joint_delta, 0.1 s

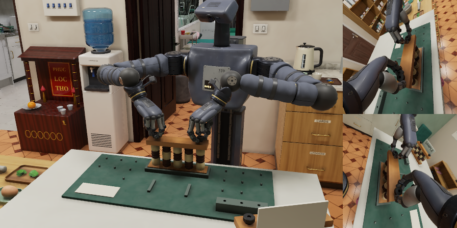R joints 85 43 -78 98 100 -65 -20, 533 -95 152, -1 -1 -100, 29 96 -1, 19, tips 13 30 124, 23 65 125, 6 63 124, -10 40 63, -21 39 57. L joints 85 43 -77 116 72 -68 30, 498 70 152, 0 1 -100, -72 70 1, 19, tips 16 -29 124, 23 -63 125, 6 -64 124, -10 -40 64, -21 -39 57. Torso joints 673. Base. Camera 1492 432 630, -85 -40 -35, -43 90 -2

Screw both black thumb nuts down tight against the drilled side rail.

R528524461594329538832485t503511497i499496499m500498500r500500497l501501498 L486502519426674538173485t499490497i499505499m499505498r500500497l501499498 B500500500
